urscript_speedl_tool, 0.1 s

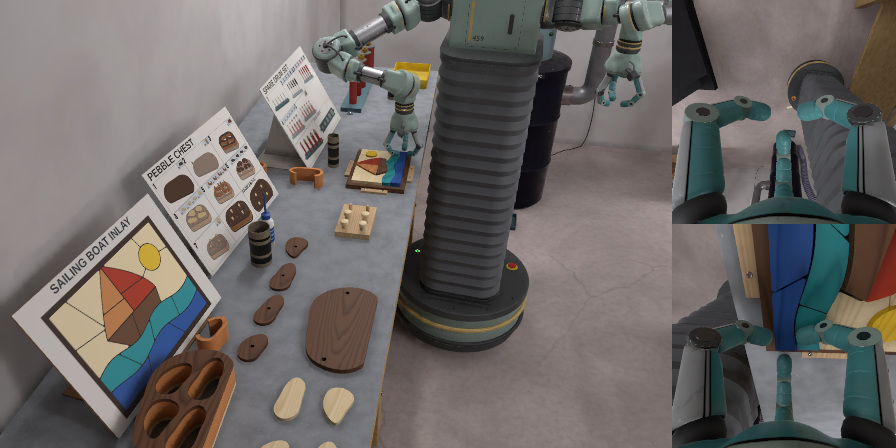R 221 954 1847, 5 100 0, -75 4 66, 30, tips 0 -23 132, 20 12 133, -20 12 132. L 762 689 1627, 0 100 0, -93 0 -37, 33, tips 0 24 133, 21 -12 133, -21 -13 133. Base. Camera 981, 0 55 83, 100 0 0

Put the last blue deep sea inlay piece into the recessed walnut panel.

speedl(in_tool([-0.001, -0.001, -0.026, 0.00, 0.00, 0.00]), a=5) # right
rq_move(201) # right
set_thumb([0.000, 0.000, 0.000]) # right
set_index([0.000, 0.000, 0.000]) # right
set_middle([0.000, 0.000, 0.000]) # right
speedl(in_tool([0.000, 0.000, 0.000, 0.00, 0.00, 0.00]), a=5) # left
rq_move(195) # left
set_thumb([0.000, 0.000, 0.000]) # left
set_index([0.000, 0.000, 0.000]) # left
set_middle([0.000, 0.000, 0.000]) # left
set_base([0.000, 0.000, 0.00])
